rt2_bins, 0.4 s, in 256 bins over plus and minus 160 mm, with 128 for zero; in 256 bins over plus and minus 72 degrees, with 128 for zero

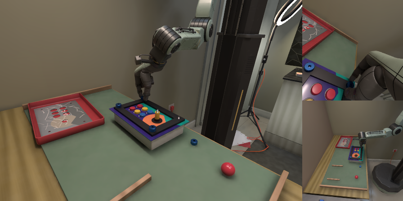R 492 219 894, 0 0 -100, 24 -97 0, 9, tips 20 36 149, 22 75 150, 8 54 76, -13 52 68. Base. Camera 648 860 1166, -26 -87 -41, -96 27 3

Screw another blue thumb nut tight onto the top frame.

0 128 129 127 128 129 180 226 128 126 128 127 131 128 128 128 128 128 128 128 128 128 128
